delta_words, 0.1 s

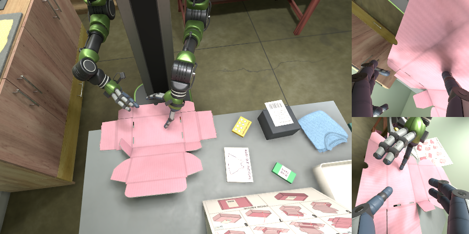R -222 726 433, 74 33 -59, -6 -84 -55, 74, tips 0 -46 146, 12 45 147, -12 45 147. L -117 771 427, -66 75 -1, 47 41 -78, 126, tips 0 75 145, 12 -74 147, -12 -74 147. Base. Camera 819, -4 89 46, 100 5 0

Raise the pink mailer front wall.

R right 10 down 33 away 54 tipaway 2 cw 3 tipright 1 open 1t500500500i500500500m500500500 L right 1 down 13 away 5 tipaway 4 tipleft 1t500506498 B500500500
